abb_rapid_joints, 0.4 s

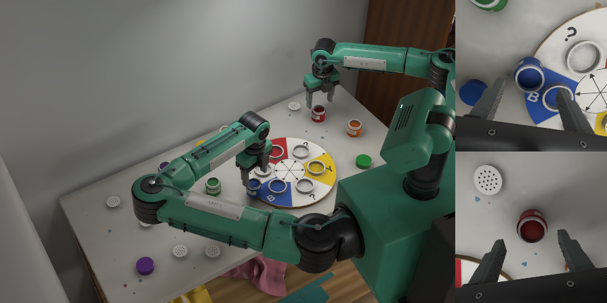R joints 93 22 -98 70 -86 84 -132, 717 -123 81, 1 0 -100, 0 -100 0, 68. L joints 95 52 -98 120 90 -84 92, 494 216 91, 0 -1 -100, 40 -92 1, 68. Torso joints 573. Base. Camera -598 686 1465, 65 -23 -73, -38 -92 -4
T_ROB_R: MoveAbsJ [92.5,22.2,-97.8,70.2,-85.8,83.9,-132.4], vmax, fine, tool0;
T_ROB_R: g_MoveTo 68.3;
T_ROB_L: MoveAbsJ [94.9,51.8,-97.8,120.0,90.5,-84.5,91.6], vmax, fine, tool0;
T_ROB_L: g_MoveTo 67.8;
Set_torso [572.8];
Set_base [0.0,0.0,0.0];

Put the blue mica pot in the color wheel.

T_ROB_R: MoveAbsJ [92.6,22.2,-97.8,70.2,-85.8,83.9,-132.4], vmax, fine, tool0;
T_ROB_L: MoveAbsJ [95.2,52.2,-98.3,119.7,90.7,-84.4,94.0], vmax, fine, tool0;
Set_base [0.0,0.1,0.0];
